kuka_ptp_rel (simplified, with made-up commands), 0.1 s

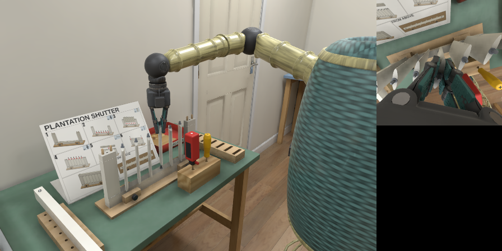R joints 106 34 77 109 101 82 118, 682 -40 237, 0 0 -100, -71 -70 0, 11. Torso joints 628. Base. Camera 113 673 623, 48 -78 -39, -85 -53 0

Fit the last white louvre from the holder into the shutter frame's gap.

PTP_REL {A1 -0.10, A2 -0.18, A3 -0.47, A4 0.21, A5 -0.66, A6 -0.25, A7 0.35}
GRIP(0.0)
